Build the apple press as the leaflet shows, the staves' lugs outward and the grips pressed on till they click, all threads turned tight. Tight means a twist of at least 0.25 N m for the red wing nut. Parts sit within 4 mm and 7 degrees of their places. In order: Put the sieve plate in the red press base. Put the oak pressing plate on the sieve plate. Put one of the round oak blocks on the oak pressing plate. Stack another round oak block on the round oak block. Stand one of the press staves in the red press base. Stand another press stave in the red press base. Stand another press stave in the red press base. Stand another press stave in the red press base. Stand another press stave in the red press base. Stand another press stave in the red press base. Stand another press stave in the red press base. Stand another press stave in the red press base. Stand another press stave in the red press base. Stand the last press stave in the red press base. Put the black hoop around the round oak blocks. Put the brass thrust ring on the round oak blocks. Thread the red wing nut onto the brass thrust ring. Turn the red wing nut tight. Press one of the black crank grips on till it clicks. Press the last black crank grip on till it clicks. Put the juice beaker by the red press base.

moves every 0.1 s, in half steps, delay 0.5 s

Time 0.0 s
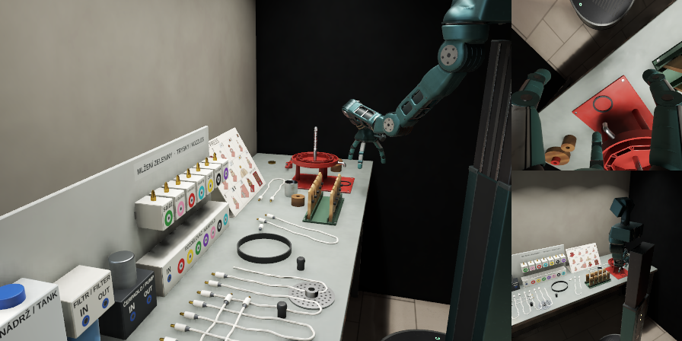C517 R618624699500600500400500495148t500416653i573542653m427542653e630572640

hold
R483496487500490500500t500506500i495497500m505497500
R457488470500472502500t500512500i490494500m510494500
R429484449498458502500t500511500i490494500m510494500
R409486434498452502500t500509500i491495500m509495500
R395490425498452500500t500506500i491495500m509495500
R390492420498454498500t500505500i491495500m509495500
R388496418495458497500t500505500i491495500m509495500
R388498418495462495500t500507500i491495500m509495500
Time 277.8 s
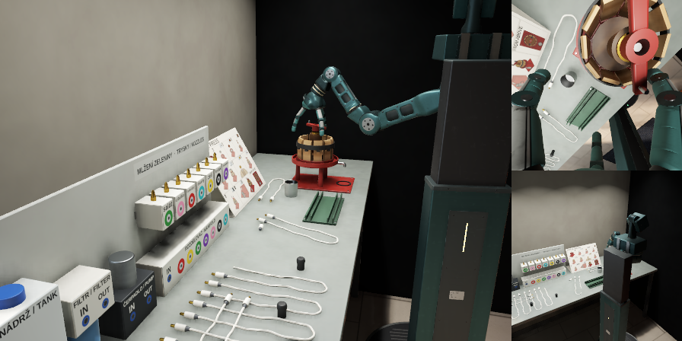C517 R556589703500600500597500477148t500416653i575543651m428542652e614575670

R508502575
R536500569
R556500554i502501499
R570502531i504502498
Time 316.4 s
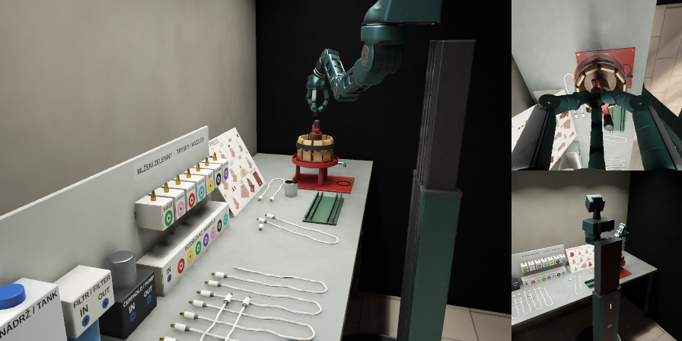C517 R569574741500600499561500420017t500481650i514508650m486508650e587544667

Ri471481477m529482477
Ri471481477m529481477
R499498498i471481477m529481477
R499498498i471481477m529481477
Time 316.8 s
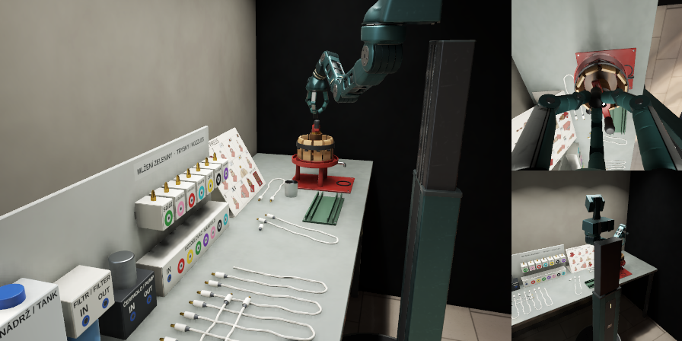C517 R569575741500600500561500421017t500481650i514508650m486508650e587544667

Ri471481477m529481477
Ri471481477m529481477
Ri471481477m529481477
Ri471481477m528481477
R500504500498500501500i471481477m528481477
R502512499i471481477m528481477
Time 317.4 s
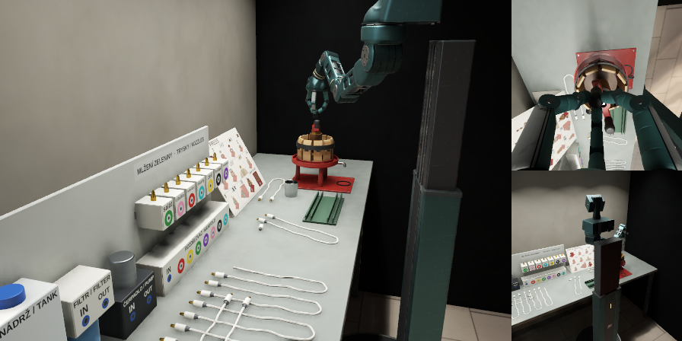C517 R569575741500600500561500421017t500481650i514508650m486508650e586544667

R502514499i471481477m528481477
R502514499i471481477m528481477
R500512500i471481477m528481477
R501512497i471481477m528481477
R499512498i471481477m528481477
R500514500i472481477m528481477
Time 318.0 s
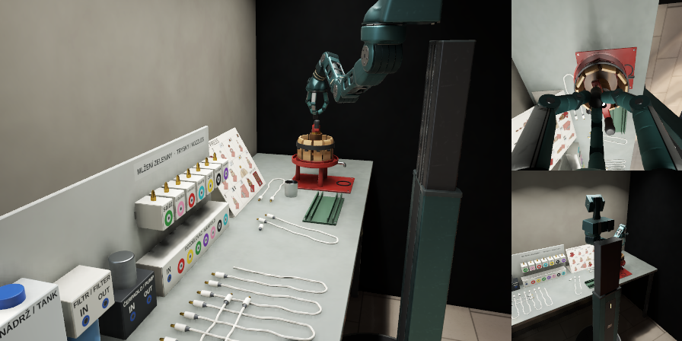C517 R569577741500600499561500420017t500481650i514508650m486508650e587545667

R500510500i472481477m528481477
Ri472481477m528481477
R500500500i472481477m528481477
Ri472481477m528481477
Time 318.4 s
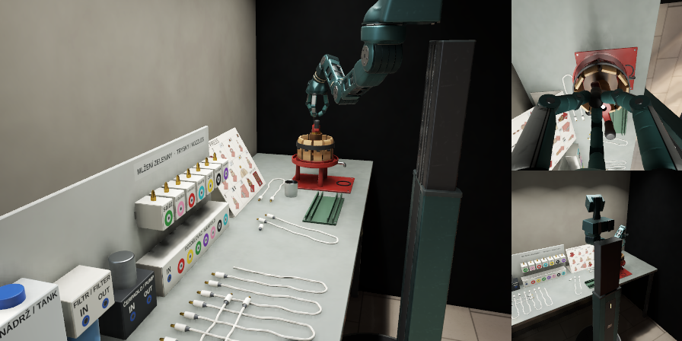C517 R569579740499600499561500420017t500481650i514508650m486508650e587546666

Ri472481477m528481477
R500504500i472481477m528481477
R500512500i472481477m528481477
R499518498i472481477m528481477
R500520500i472481477m528481477
R500526500498500501500i472480477m528481477
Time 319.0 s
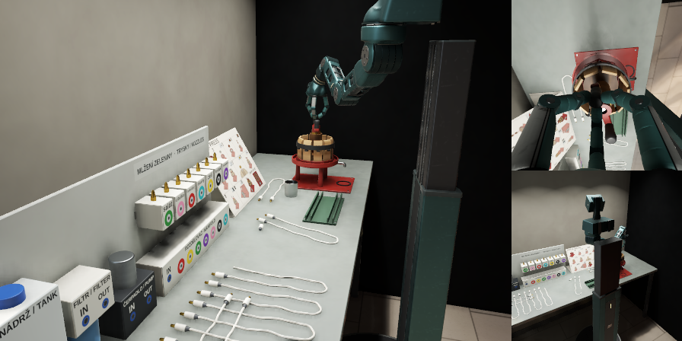C517 R569581741499600499561500421017t500481650i514508650m486508650e587547666

R500532500i472480477m528481477
R500536500i472480477m528481477
Rt500525485i470483476m530483476
hold
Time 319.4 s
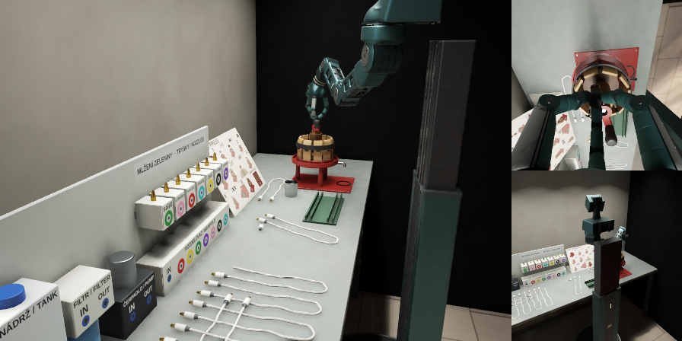C517 R569582741499600500561501421017t500481650i514508650m486508650e587548665

hold
R500518500
R497504499
R497496499
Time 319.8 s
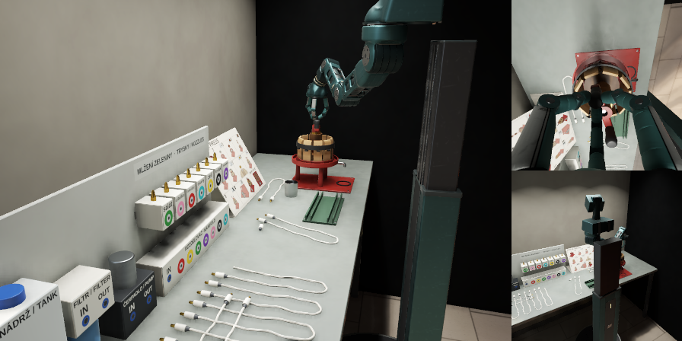C517 R569582740498600501561502421017t500481650i514508649m486508649e587548665

R497492499
R499492498
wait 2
R499498498
hold
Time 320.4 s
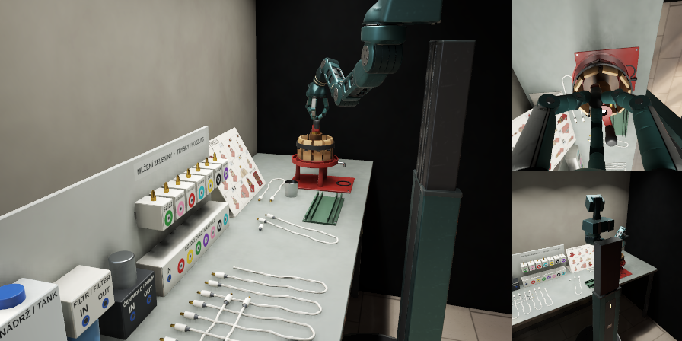C517 R569582740499600499561500420017t500481650i514508649m487508650e587548666

hold
hold
R499500498
hold
hold
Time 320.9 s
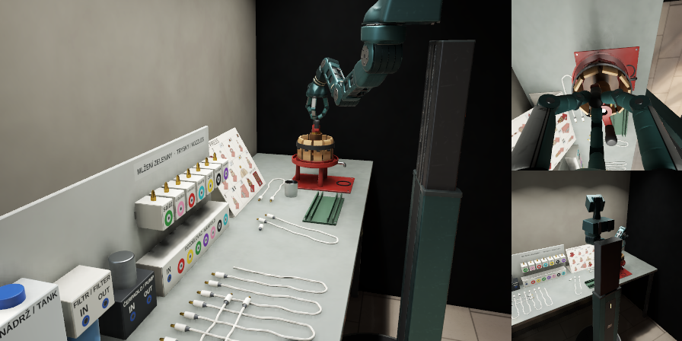C517 R569582740499600499561500420017t500481650i514508650m487508650e587548665

hold
R499500498500500500500
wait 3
Rt500521489i475485482m525486482
Rt500508496i490494494m510494494
Rt500499500i500500501m500500501
Rt500499500i501500500m499500500
Rt500499500i501501500m499501500
Rt500499499i501501499m498501499
Rt500498499i501501499
R500500500m498501500
R500498500t500498500i502501500
R500488500t500494501i509505501m492504501
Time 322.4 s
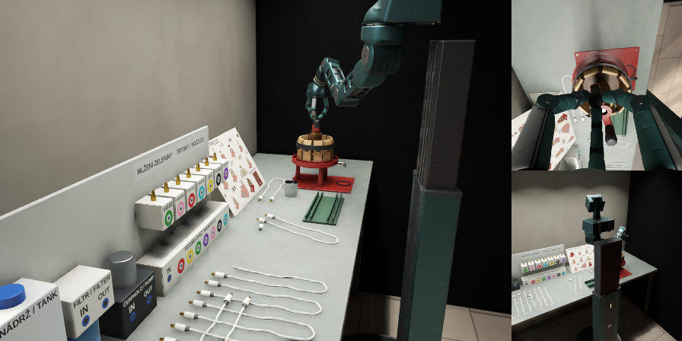C517 R569582740499600499561500421022t500478651i516509650m485509650e587548665

R500476500t500494502i509505502m492505502
R500466500t500494502i507504502m492505502
R496462497500498500500t500496502i504503502m494503502
R481472471498488501500t500491501i508504501m492505501
R461486441496472504500t500487500i512507500m488507500
R443510414496450506500t500486500i513507500m487507500
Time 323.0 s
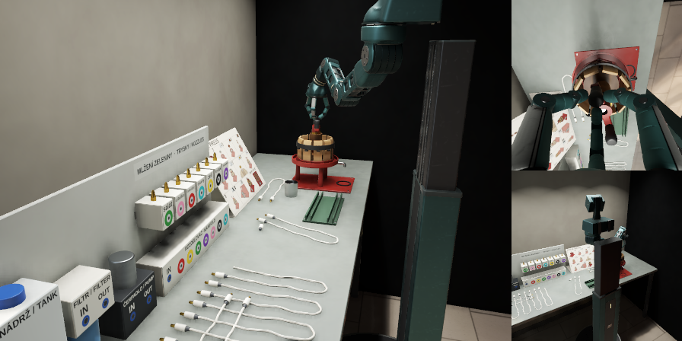C517 R569580740499600499561500421033t500474650i521512650m480512650e587547666

R431528403497432508500
R428548398501420511500
R430562397504416512500
R438578399505432513500
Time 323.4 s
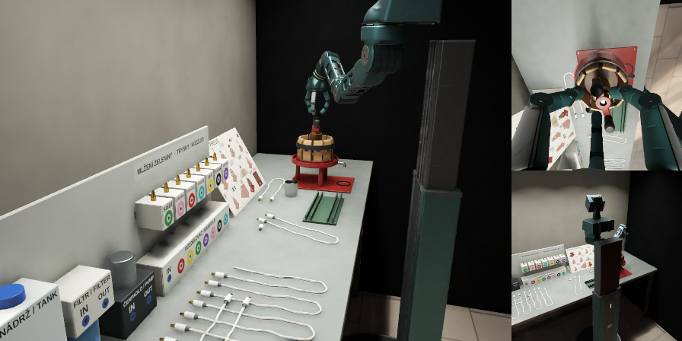C517 R567574737498600498565500424051t500466653i529517652m471517652e586548665

R444588403501452515500
R453600412495480516500
R460608421489506514500
R467618431483528511500
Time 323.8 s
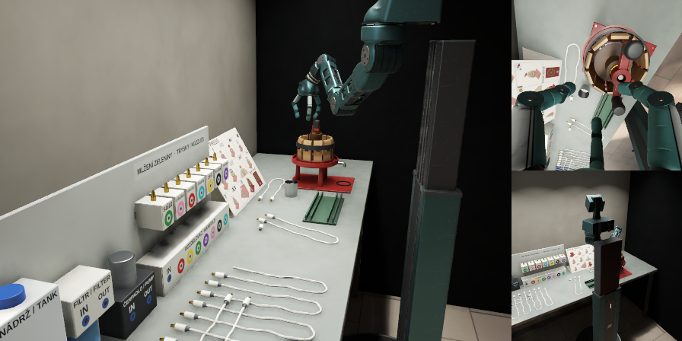C517 R553581717494600497593505463075t500454653i540523652m461523652e582561656

R475620441479542508500
R485616452479546506500
R490604462480542505500
R495574478487526502500
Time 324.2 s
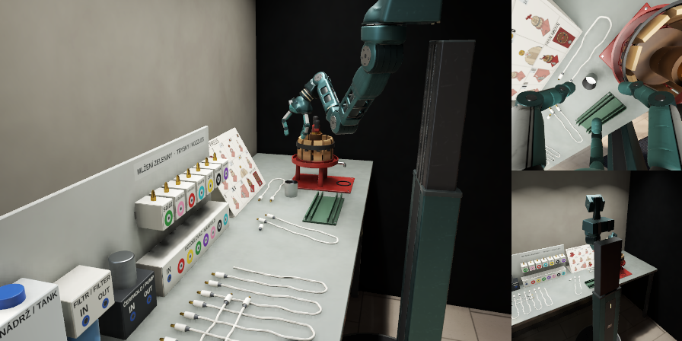C517 R542599698485599494598514489076t500454653i540523652m460523652e582577640

R498542492
R500518500500502500500
R500510500
R500504500
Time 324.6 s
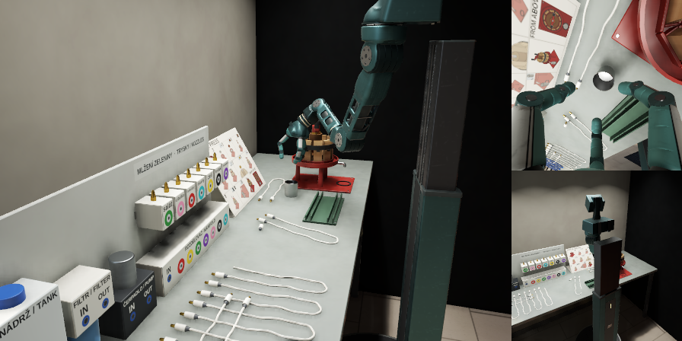C517 R537623686477596486590516460076t500454653i540523652m460523652e585587625

hold
hold
R501518502
R501538502
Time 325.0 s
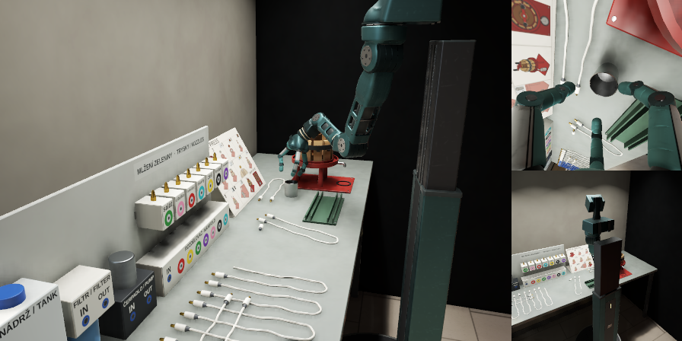C517 R536632684475595484587515452076t500454653i540523652m460523652e585588623

R501548502
R500544500
R500536500
R502528499
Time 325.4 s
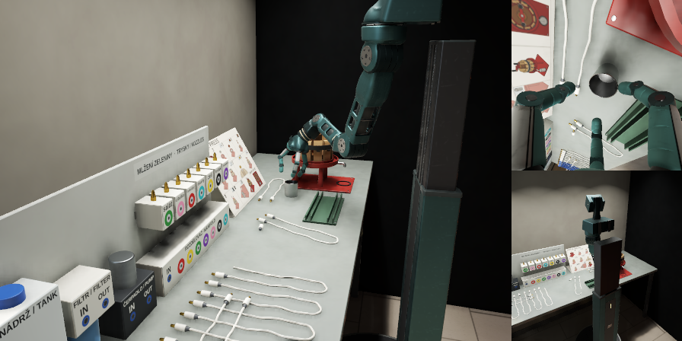C517 R536632684475596484587515453076t500454653i540523652m460523652e585588623

R500518500
R500512500t500503500i498499500m502499500
R500510500t500505500i496498500m504498500
R500508500t500505500
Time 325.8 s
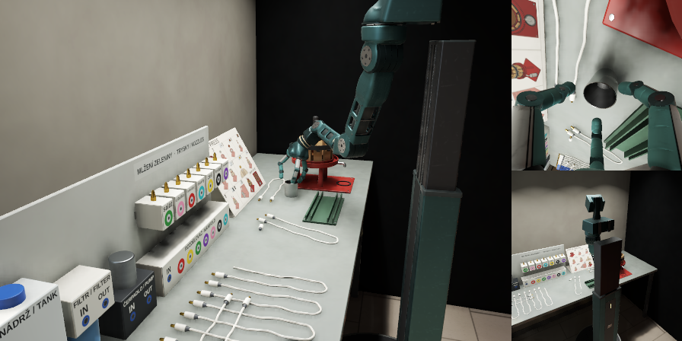C517 R536642685475595484587515452076t500454653i540523652m460523652e585588622

Rt500504500i496498500m504498500
Rt500508498i490494498m510494498
Rt500501500i499499500m502499500
Ri500500501
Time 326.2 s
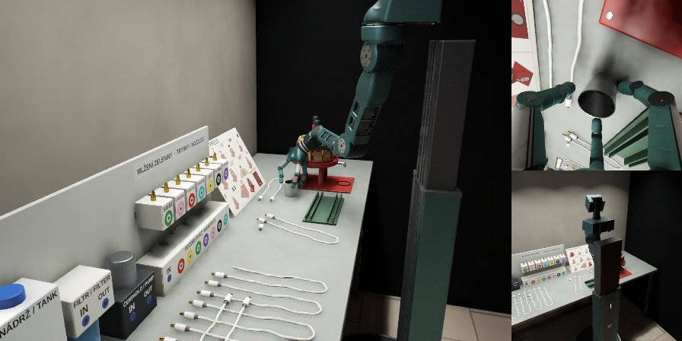C517 R536645685475596484587515453074t500455653i539523652m461523652e585588623

Rt500499501i501501501m499501501
Rt500505500i496498500m504498500
Rt500505500m504498500
Rt500505500i496497500m504498500
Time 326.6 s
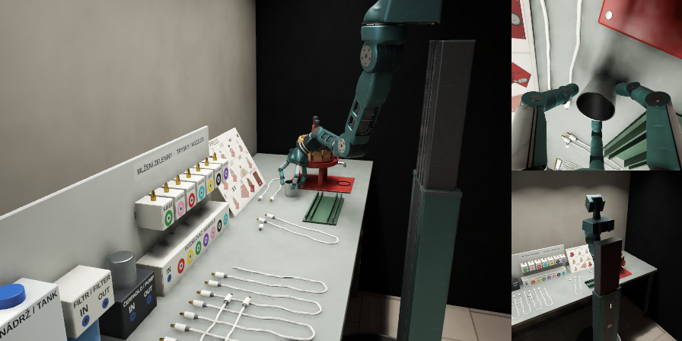C517 R536646685475596484587515453057t500463652i532518651m468518652e585588623

Rt500501500i499499500m501499500
Rt500505498i494496498m506496498
Rt500509497i489494496m511493496
Rt500511497i487493496m513492496
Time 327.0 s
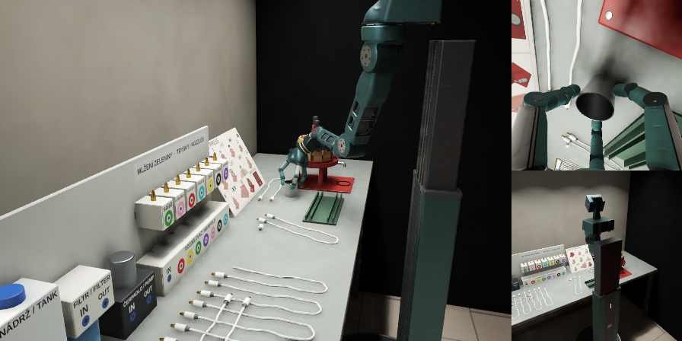C517 R536646685475596484587515453056t500465653i531518653m469518653e585588623

Rt500510497
hold
hold
R500492500
R500486500
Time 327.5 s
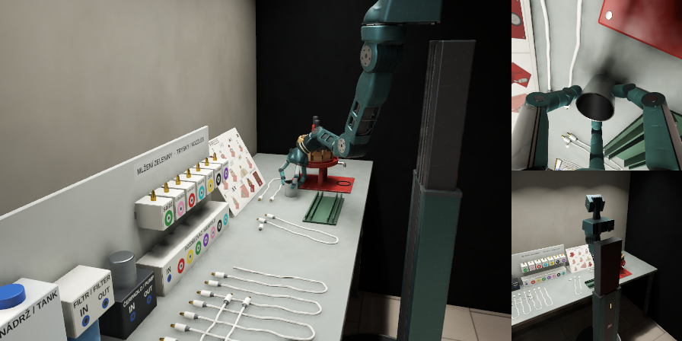C517 R536646685475596484587515453053t500466652i530518652m470517652e585588623

R500476500
R504470498503496501500
R522460491514478502500
R547456483526456503500
R571452480535448503500
R590452483535454503500
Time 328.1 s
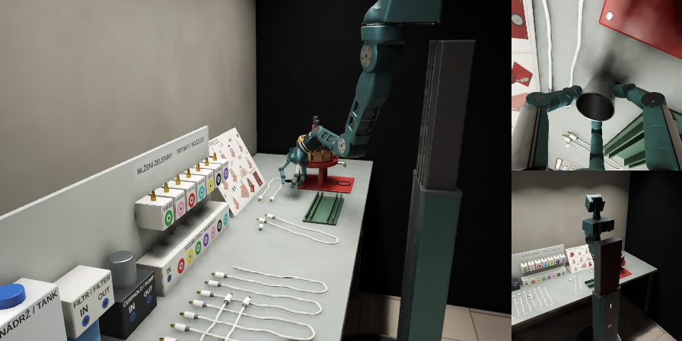C517 R536644685475596484587515452053t500466652i530518652m470517652e585588622

R606456493527474500500
R618460503518496500500
R624468515504528503500
R627478525493554504500
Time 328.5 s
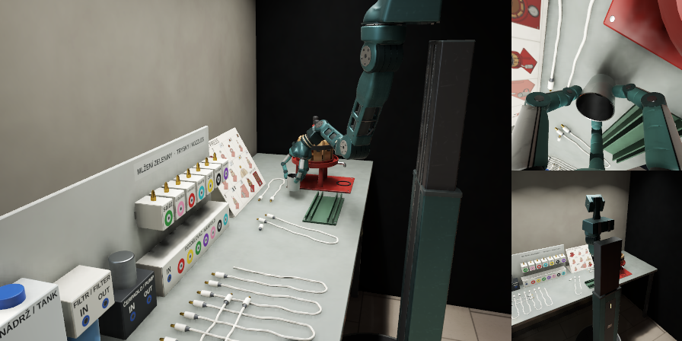C517 R543636683476597491594521473053t500466652i530518652m470517652e589590618

R629486538482572505500
R627494548479582506500
R623504557478586509500
R615514563479586508500
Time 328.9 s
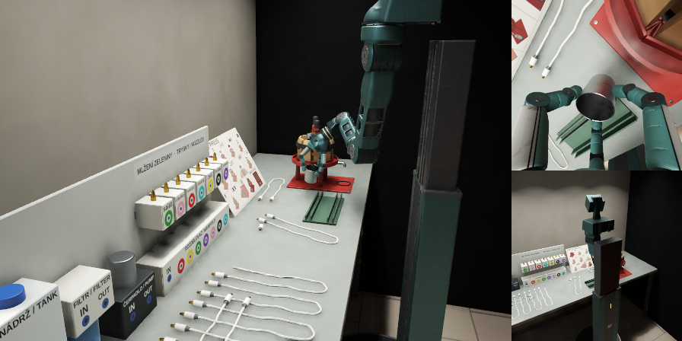C517 R565627682476597506596525489053t500466652i530518652m470517652e596592613

R602524574479584508500
R585532580479580508500
R559542580486562507500
R532546571493540504500
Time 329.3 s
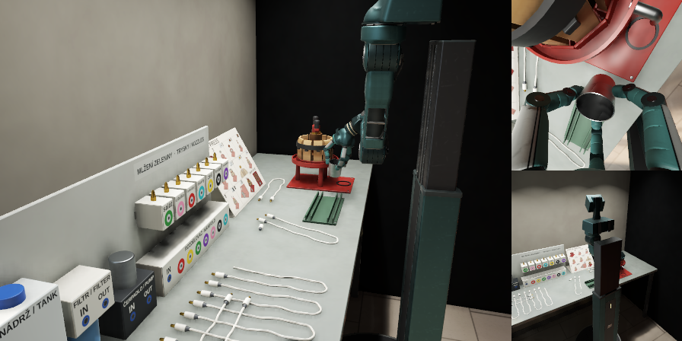C517 R590625690474596507577525441053t500466652i530518652m470517652e603591615

R512540546498520501500
R501526520
R497516504
R497510499
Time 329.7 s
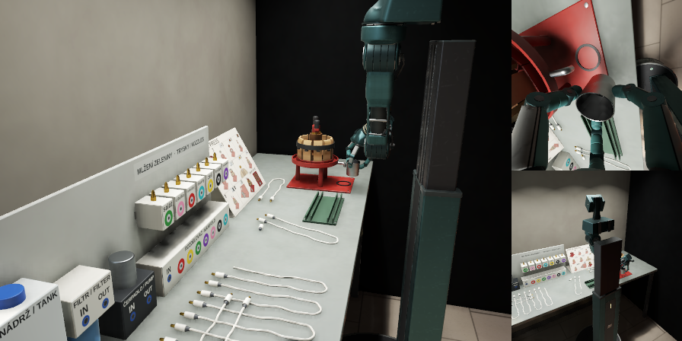C517 R610630705472596508531516406053t500466652i530518652m470517652e609586624

hold
R500502500
hold
hold
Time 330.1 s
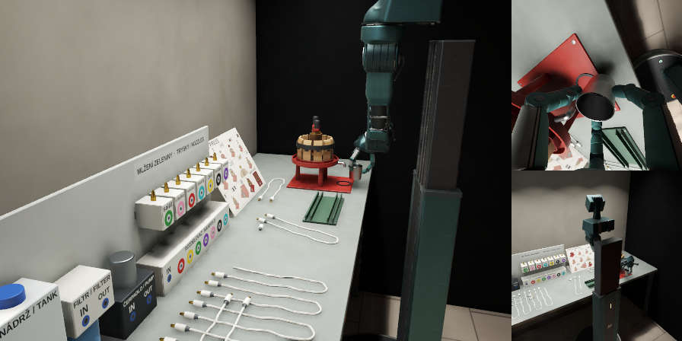C517 R613637713471595509518515403053t500466652i530518652m470517652e610584628

R494510501498500496500
R487518502497500495500
R477518507
R468510512499500498500
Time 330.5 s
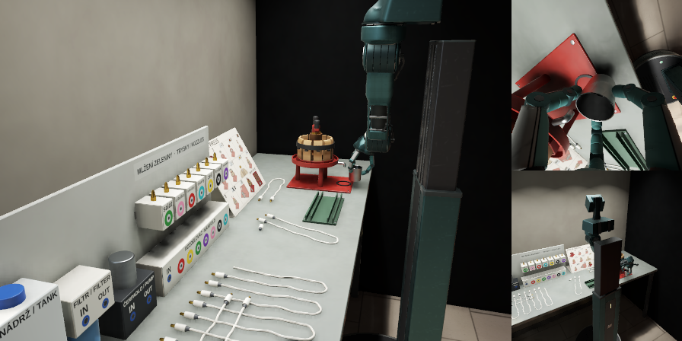C517 R612638713472595510518515403053t500466652i530518652m470517652e610584628

R462504513
R462500513
R467498510
R477498507
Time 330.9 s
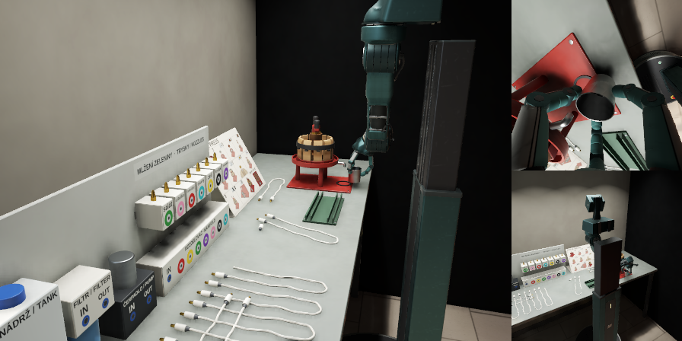C517 R611640713474596508519514403053t500466652i530518652m470517652e608584629

R487500505
R493504504
R496508502
R500510500
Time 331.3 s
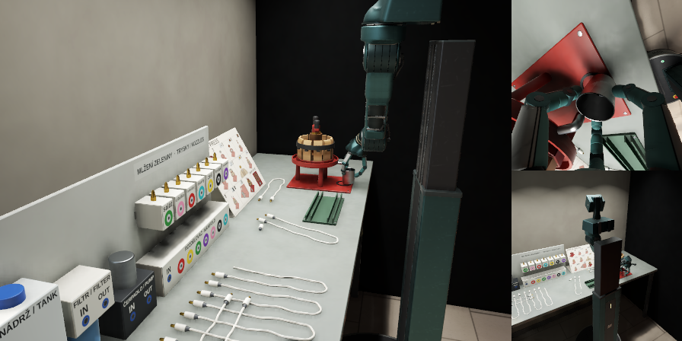C517 R603642716474596508519513403053t500466652i530518652m470517652e605584630

R502510499
R502508499
hold
R499502498
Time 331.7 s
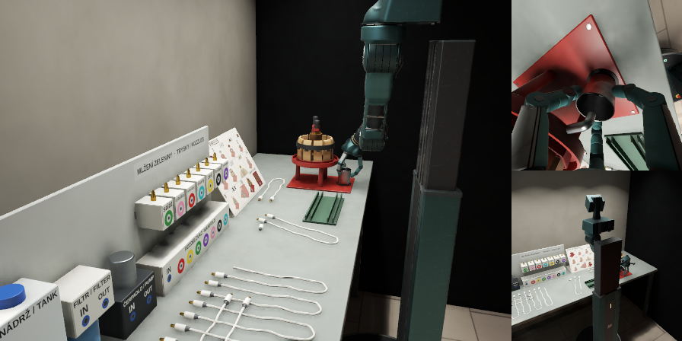C517 R601642717474596508519513403053t500466652i530518652m470517652e605584631

hold
hold
Rt500504499i494496498m506497498
Rt500499500i499500500m500500501
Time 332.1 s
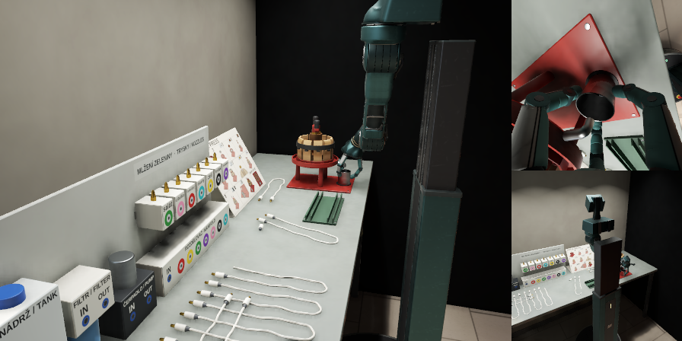C517 R601644717474596508519513403053t500466652i530518652m470517652e605584631

Ri501500500m499500500
Rt500499500i501501500m499501500
Rt500498500i502501500m498501500
Rt500497500i503501500m498501500
Rt500496500i504502500m497502500
Rm497502500
hold
Rt500499500m498501500
R501498502t500495500i504502500m495503500
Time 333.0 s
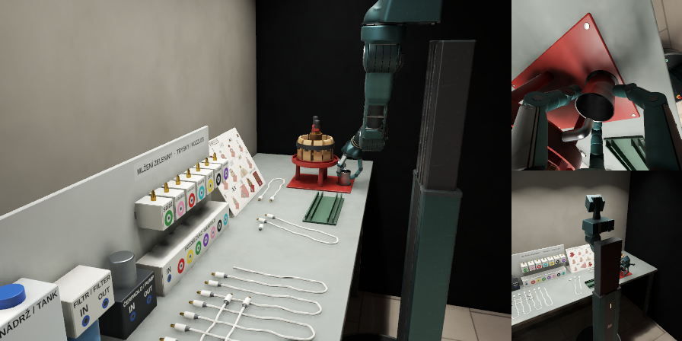C517 R601644717474596508519513403059t500462652i533519652m468519652e605584631

R501494502
R500486500
R502478499
R505470497
R509466495
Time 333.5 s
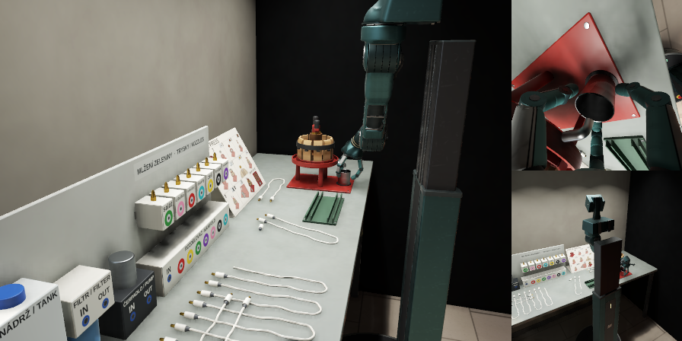C517 R601644717474596508519513403066t500459652i536521652m465520652e605584631

R517462494
R529458490
R540458486t500494500i505503500m495503500
R546464484t500489500i510506500m490506500
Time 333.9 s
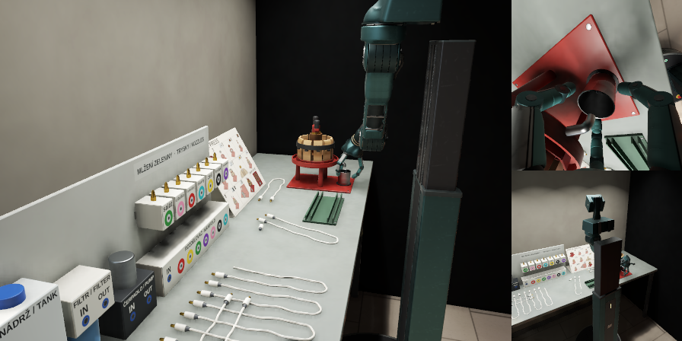C517 R601641717474596508519513403074t500455652i539523652m461523652e605584630

R550466484t500484500i514508500m486508500
R554462484t500482500i516509500m484509500
R554460484t500482500i516509500m484509500
R550464484t500481500i516509500m484509500
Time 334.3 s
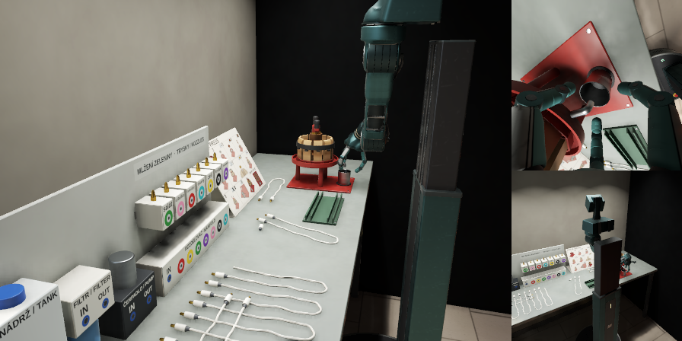C517 R605633715474596508519513403074t500455652i539523652m461523652e607584630

R542470485t500483500i516509500m484509500
R532478488t500490500
R519486493t500494500
R508494498t500498500
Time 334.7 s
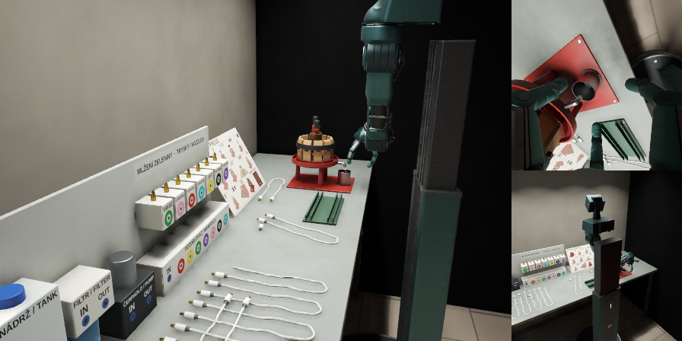C517 R616625712474596508519513403111t500436652i555532653m445532653e611584629

Rt500499500
hold
hold
hold
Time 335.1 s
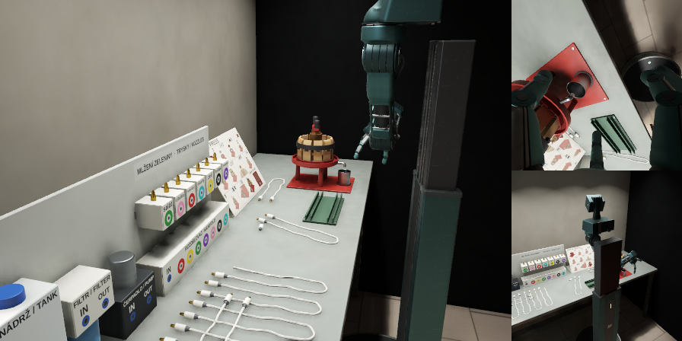C517 R624620709474596508519513403148t500417653i573542653m427542653e615583629

hold
hold
hold
hold
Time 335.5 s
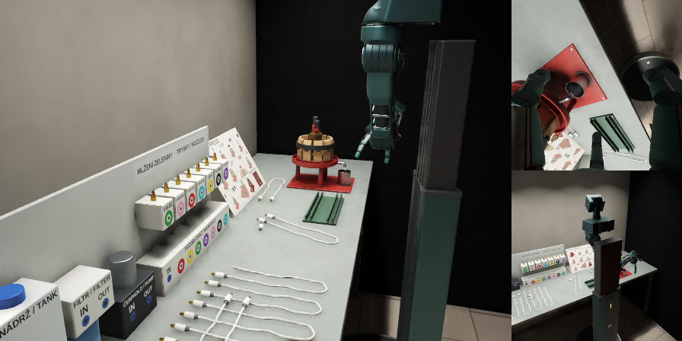C517 R624619709474596508519513403148t500415652i573542653m427542653e615582630

hold
hold
hold
hold
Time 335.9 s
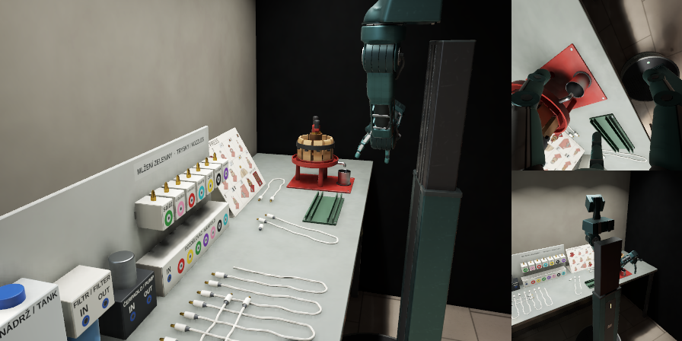C517 R624619709474596508519513403148t500415653i573542653m427542653e615582630

hold
hold
hold
hold
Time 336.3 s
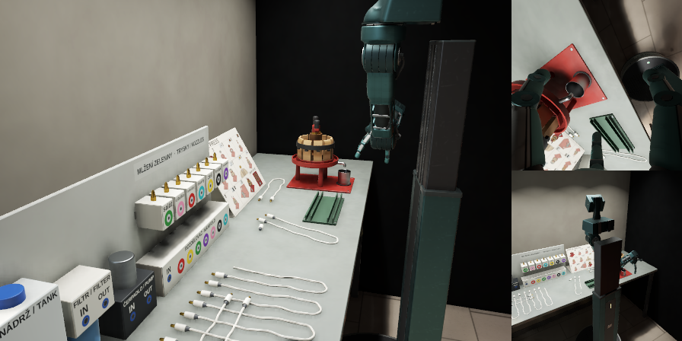C517 R624619709474596508519513403148t500415653i573542653m427542653e615582630

done
